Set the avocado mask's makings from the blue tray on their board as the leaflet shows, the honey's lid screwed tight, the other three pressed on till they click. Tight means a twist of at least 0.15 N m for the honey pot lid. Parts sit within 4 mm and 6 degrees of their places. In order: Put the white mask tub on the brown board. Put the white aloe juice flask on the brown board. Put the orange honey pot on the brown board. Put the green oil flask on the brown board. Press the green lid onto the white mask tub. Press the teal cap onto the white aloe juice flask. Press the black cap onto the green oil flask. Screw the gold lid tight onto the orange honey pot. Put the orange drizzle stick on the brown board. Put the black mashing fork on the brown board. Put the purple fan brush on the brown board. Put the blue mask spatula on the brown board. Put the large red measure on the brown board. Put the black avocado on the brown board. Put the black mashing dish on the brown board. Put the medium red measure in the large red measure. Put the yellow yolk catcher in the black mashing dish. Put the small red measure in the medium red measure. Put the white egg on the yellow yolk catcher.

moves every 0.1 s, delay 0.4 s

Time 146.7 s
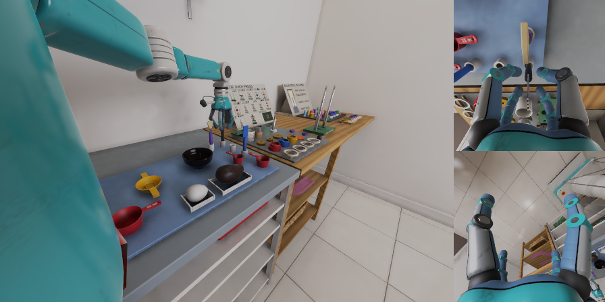C525 R628484207500600501436499577126t500427623i572500623m500572623r428500623e609450140 L495547415500600500401500511031t500522623i523500623m500477623r477500623e459488352 E550525

Lt500494500i495500500m500506500r506500500
Lt500494500i495500500m500506500r506500500
Lt500494500i494500500m500506500r506500500
Lt500494500i494500500m500506500r506500500
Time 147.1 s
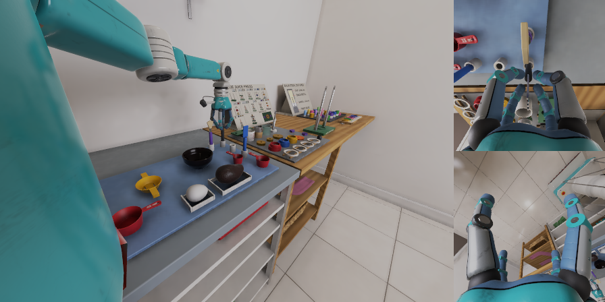C525 R628484207500600501436499577126t500427623i572500623m500572623r428500623e609450140 L495547415500600500401500511019t500515623i518500623m500483623r483500624e459488352 E550525

Lt500494499i494500499m500506499r507500499
Lt500499499i498500499m500506499r507500499
Lt500496497i495500497m500505497r505500497
Lt500492495i489500494m500511494r511500493
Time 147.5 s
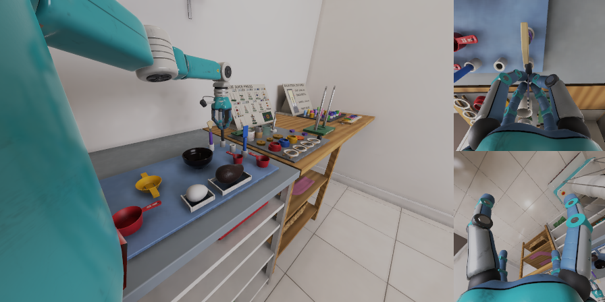C525 R628484207500600501436499577126t500427623i572500623m500572623r428500623e609450140 L495547415500600500401500511006t500508624i512500624m500489624r490500624e459488352 E550525

L500492500t500487493i484500491m500516490r516500489
L500480499t500487493i484500491m500516490r517500489
L492467499500499500500
L479459498500498500500
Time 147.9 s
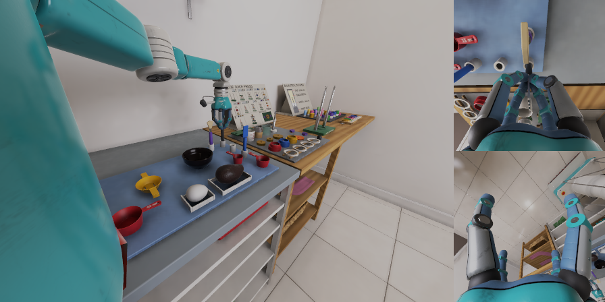C525 R628484207500600501436499577126t500427623i572500623m500572623r428500623e609450140 L495547415500600500401500511003t500507623i510500623m500491623r492500624e459488352 E550525

L462465496500498500500
L445481495500498500500
L434493494500498500500
L432497493500497500500
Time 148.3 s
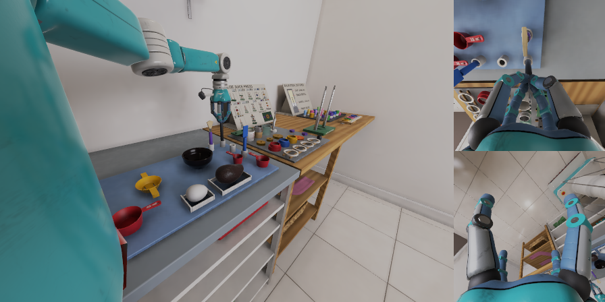C525 R628485207500600501436499577126t500427623i572500623m500572623r428500623e609450140 L491535415500600500400500509000t500506623i509500622m500492623r493500623e452483353 E550525

L434497492
L434496490499498499500
L434496488499497499500
L435497486500497500500i486501492m499515491r516501490
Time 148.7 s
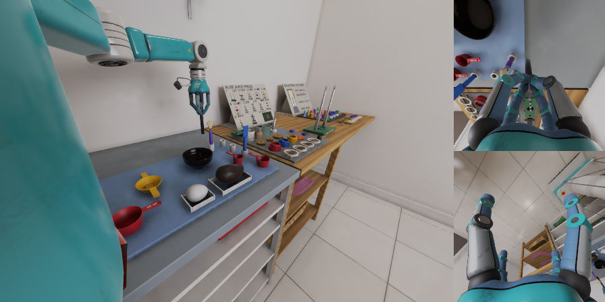C525 R628484207500600501436499577126t500427623i572500623m500572623r428500623e609450140 L466531412499600501400499505000t500506623i509500622m500492623r493500623e428478350 E550525

L435497484500498500500
L436497482500498500500
L436497480499498500500
L437498478499498500500i486501492m499515491r516501490
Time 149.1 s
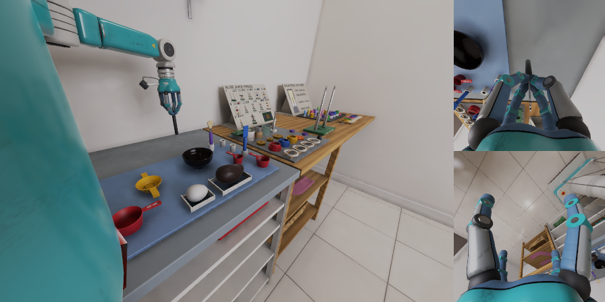C525 R628484207500600501436499577126t500427623i572500623m500572623r428500623e609450140 L437530407500600500400500502000t500506623i508500622m500492623r493500623e408468341 E550525

L438497477500497500500i487501492m499514491r516501490
L438497475500497500500t500487492i487502492m499514491r516501490
L438497473500497500500i487502492m499514491r516502490
L439497472500497500500i487502492m499514491r516502490
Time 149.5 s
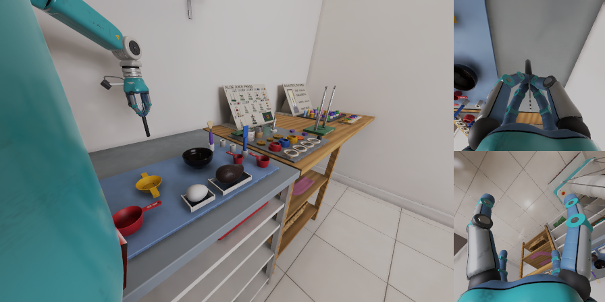C525 R628484207500600501436499577126t500427623i572500623m500572623r428500623e609450140 L410530399500600500400500499000t500506623i508500622m500492623r493500623e404448333 E550525

L441498470i487502492m499514491r516502490
L442498468500498500500i487502492m499514491r516502490
L442498465499497500500i487502492m499514491r516502490
L443498463499497500500i487502493m499514492r516502490
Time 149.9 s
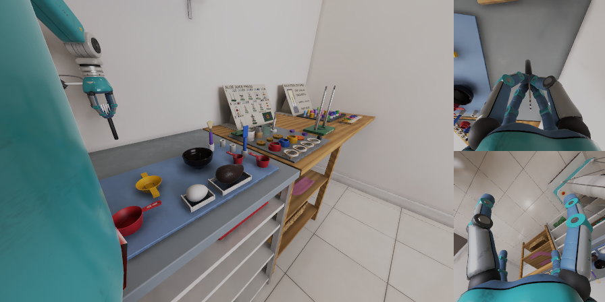C525 R628484207500600501436499577126t500427623i572500623m500572623r428500623e609450140 L383529388500600500400500494000t500506623i508500622m500493622r493500623e405439328 E550525

L445498463500498501500i487502493m499514492r516502490
L446497463500498501500i487502493m498514492r516502491
L453498467i487502493m498514492r516502491
L463498475500499500500i487502493m498514492r516502491
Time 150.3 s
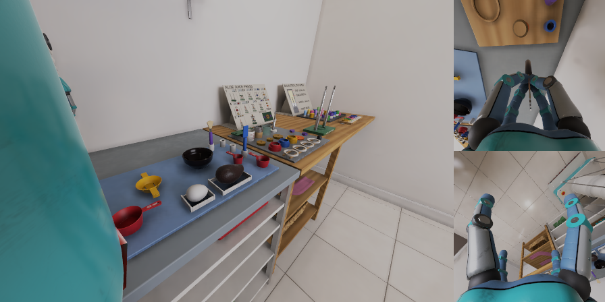C525 R628484207500600501436499577126t500427623i572500623m500572623r428500623e609450140 L359528373500600500400500491000t500506623i508500622m500493622r493500623e402440326 E550525

L476498484i487502493m498514492r516502490
Li487503493m498514492r516502490
Lt499487492i487503493m498514492r516503490
Lt499487492i487503493m498514492r516503490
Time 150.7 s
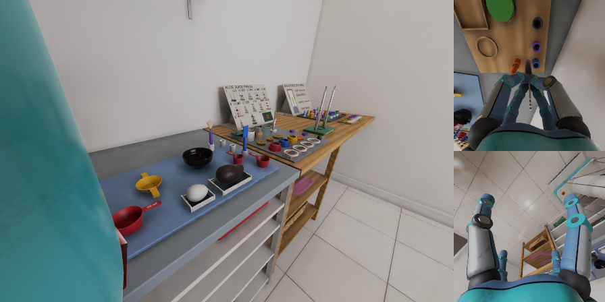C525 R628484207500600501436499577126t500427623i572500623m500572623r428500623e609450140 L339528359500600500401500488000t500506623i508500622m500492623r493500623e398447327 E550525

Lt499487492i487503493m498514492r516503490
L499499500500499500500t499487492i487503493m498514492r516503490 B496500500
Li487503493m498514492r516503490 B484500501
Li487503493m498514492r516503490 B473500503
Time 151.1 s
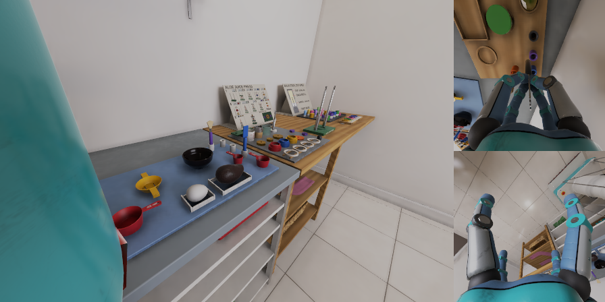C525 R628484207500600501436499577126t500427623i572500623m500572623r428500623e609450140 L337528358500600500401500488000t500506623i508500623m500492623r493500623e397448327 E550525

Li487503493m498514492r516503490 B469500504
L499499498i487503493m498514492r516503490 B476500505
Li488503493m498514492r516503490
Li488503493m498513492r516503490
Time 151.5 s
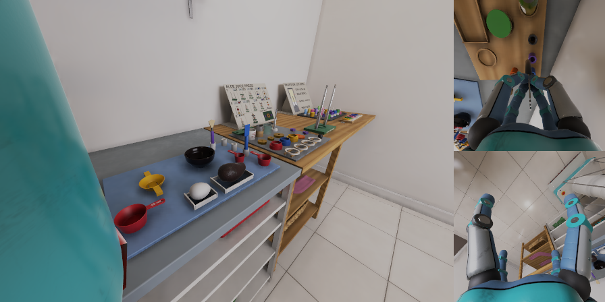C525 R628484207500600501436499577126t500427623i572500623m500572623r428500623e609450139 L336527358500600500401500487000t500506623i508500623m500492623r493500623e397448327 E550525

Li488503493m498513492r516503490
Lt499486491i488503493m498513492r515503490
Lt499486491i488503493m498513492r515503490
Lt499486491i488503493m498513492r515503490
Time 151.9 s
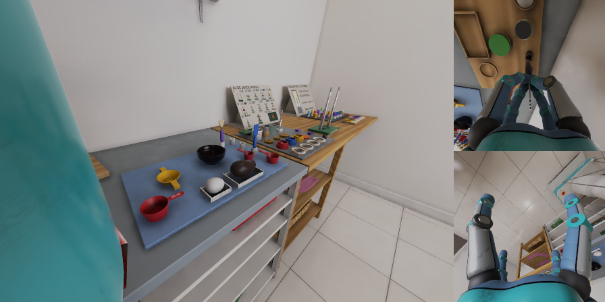C525 R628484207500600501436500577126t500427623i572500623m500572623r428500623e609450139 L337528358500600500401500487000t500506623i508500623m500492623r493500623e397448327 E550525

Lt499486491i488503493m498513492r515503490
L500498500t499486491i488503493m498513492r515503490
Lt499486491i488503493m498513492r515503491
Lt499486491i488503493m498513492r515503491
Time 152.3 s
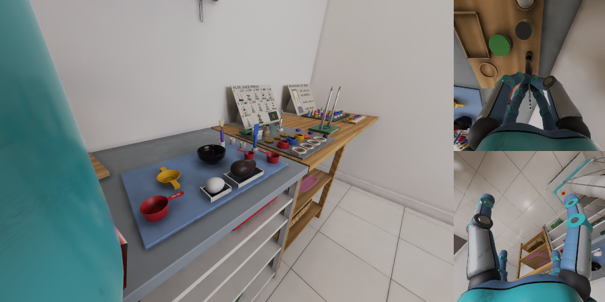C525 R628484207500600501436499577126t500427623i572500623m500572623r428500623e609450140 L337528358500600500401500487000t500506623i508500623m500492623r493500623e397448327 E550525

L500502500500500501500t499486491i488504493m498513492r515503491
R500499500 L500513500499501503500t499486491i488504493m497513492r515503491
L499523500499502504500t499486491i488504493m497513493r515503491
L499528501t499486491i488504493m497513493r515504491
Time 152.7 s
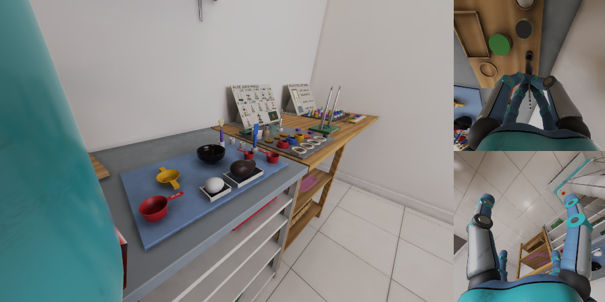C525 R628484207500600501436499577126t500427623i572500623m500572623r428500623e609450140 L337528358500600500401500487000t500506623i508500623m500492623r493500623e397448327 E550525

L500527500t499486491i488504493m497513493r515504491
L500520500t499486491i488504493m497513492r515504491
L499512499t499486491i488504493m497513492r515504491
Lt499486491i488504493m497513492r515504491
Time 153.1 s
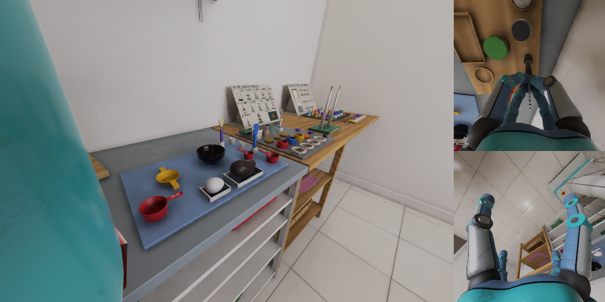C525 R628485207500600501436499577126t500427623i572500623m500572623r428500623e609450140 L336536358496600499401496489000t500506623i508500623m500492623r493500623e397452328 E550525

L500500500t499486491i488504493m497512493r515504491
L500498500t499486491i488504493m497512493r515504491
Lt499486491i488504493m497512493r515504491
Lt499486491i488504493m497512493r515504491
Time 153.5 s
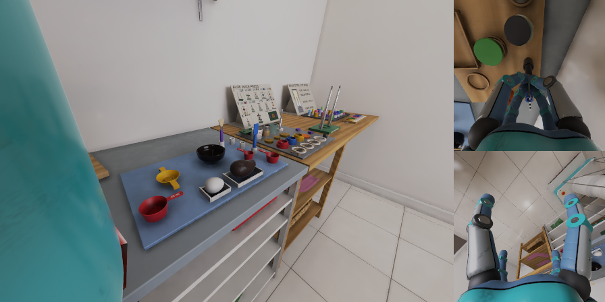C525 R628485207500600501436499577126t500427623i572500623m500572623r428500623e609450140 L336543358496600499401496489000t500506623i508500623m500493623r493500623e396456329 E550525

Lt499487492i490503494m497511494r513503492
Lt500494497i495502498m499505498r506502497
Lt500501500i501500500m500499500r499500500
Lt500502500i502500500m500498500r498500500
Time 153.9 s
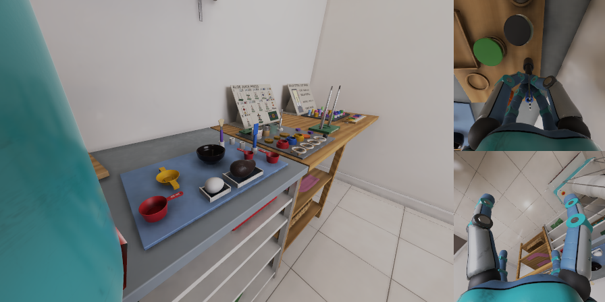C525 R628485207500600501436499577126t500427623i572500623m500572623r428500623e609450140 L336543358496600499401496489000t500506623i508500623m500492623r493500623e396456329 E550525

Lt500503500i503500500m500497500r497500500
Lt500503500i504500500m500496500r497500500
Lt500510500i510500500m500490500r491500500
Lt500516499i516500500m500484500r485500500
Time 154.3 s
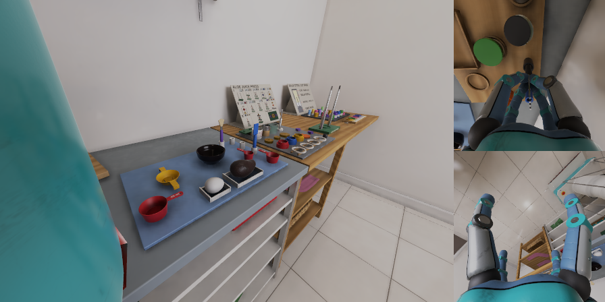C525 R628485207500600501436499577126t500427623i572500623m500572623r428500623e609450140 L336543358496600499401496489004t500508624i510500623m500491623r491500624e396456329 E550525

Li512500500m500487500
Lm500492500
hold
hold
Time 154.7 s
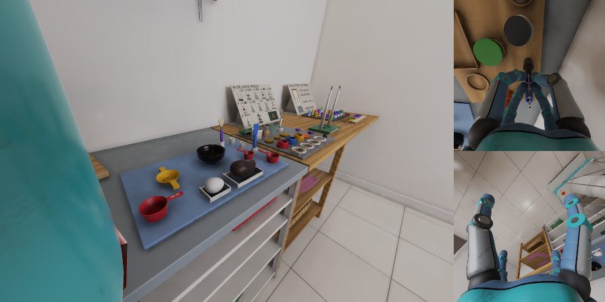C525 R628485207500600501436499577126t500427623i572500623m500572623r428500623e609450140 L336543358496600499401496489022t500518624i518500623m500482623r483500623e396456329 E550525

hold
L500490500
L500478500
L502461502
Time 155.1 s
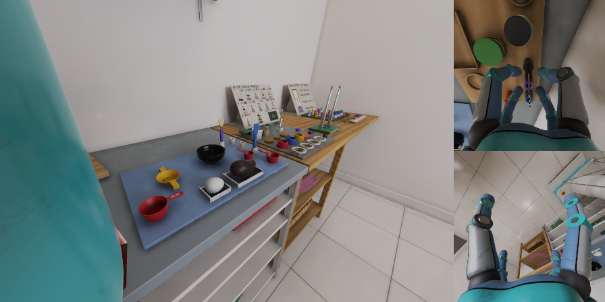C525 R628485207500600501436499577126t500427623i572500623m500572623r428500623e609450140 L336543358496600499401496489038t500526623i526500623m500475623r475500623e396456329 E550525

L506449506
L517458520500501499500
L532478537500502499500
L541493548500502499500
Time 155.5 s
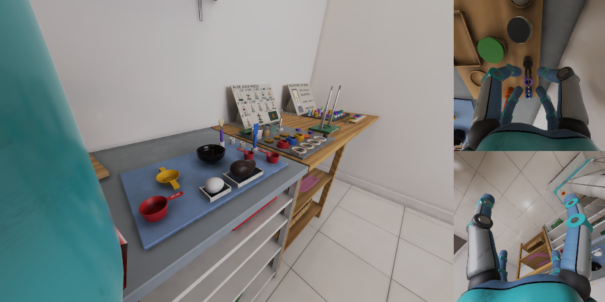C525 R628484207500600501436500577126t500427623i572500623m500572623r428500623e609450140 L337534358496600499401496489038t500526623i526500623m500475623r474500623e397450328 E550525

L543498551500502500500
L544499549500502499500
L546499548500502499500
L548500545
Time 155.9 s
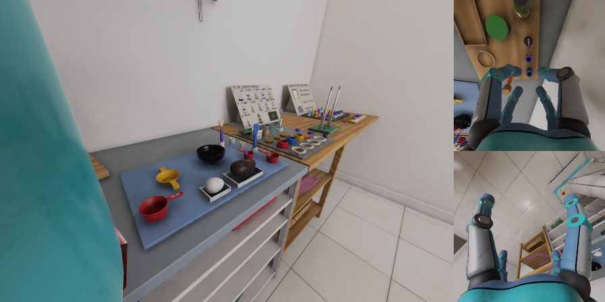C525 R628485207500600501436500577126t500427623i572500623m500572623r428500623e609450140 L349523372496600500400496491038t500526623i526500623m500475623r474500623e400443327 E550525

L551500542500501499500
L554499538501502499500
L555499535
L557498533500502500500
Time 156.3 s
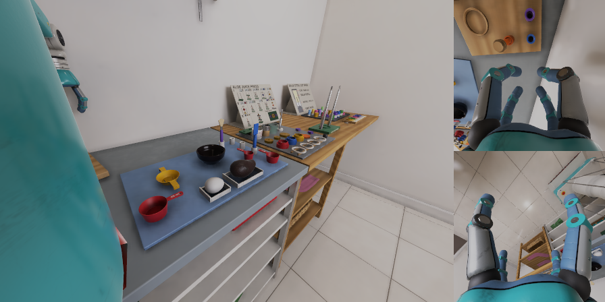C525 R628484207500600501436499577126t500427623i572500623m500572623r428500623e609450140 L368524393497600499400497494038t500526623i526500623m500475623r474500623e401449331 E550525

L559499530500502500500
L561500525500502500500
L562499520501502500500
L564499516501502499500
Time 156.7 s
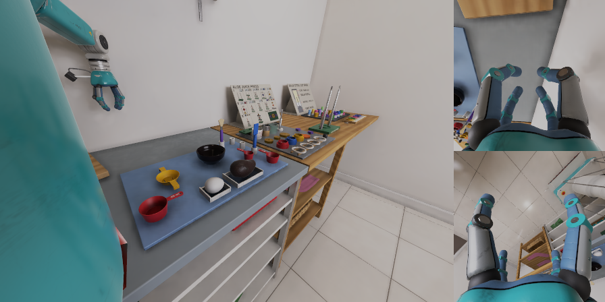C525 R628485207500600501436499577126t500427623i572500623m500572623r428500623e609450140 L392524408498600499400498496038t500526623i526500623m500474623r474500623e404461338 E550525

L564499512500502499500
L565499508
L566499505500502500500
L565499500500502499500
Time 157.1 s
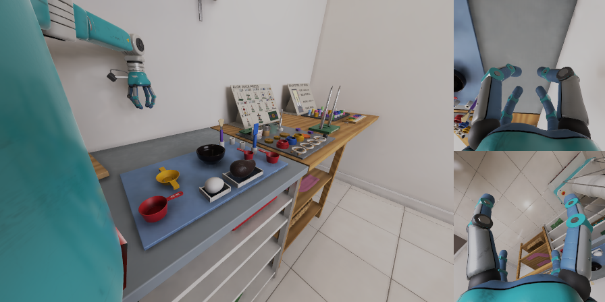C525 R628485207500600501436500577126t500427623i572500623m500572623r428500623e609450140 L419524418498600500400498499038t500526623i526500623m500474623r474500623e416469346 E550525

L565499496501502499500
L565499492
L564499488500502499500
L564499487
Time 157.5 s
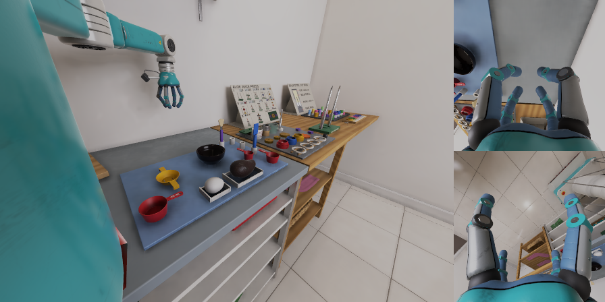C525 R628485207500600501436500577126t500427623i572500623m500572623r428500623e609450140 L448525420499600499400499502038t500526623i526500623m500474623r474500623e429472351 E550525

L561499487500502499500
L552499489
L540499491
L523498495
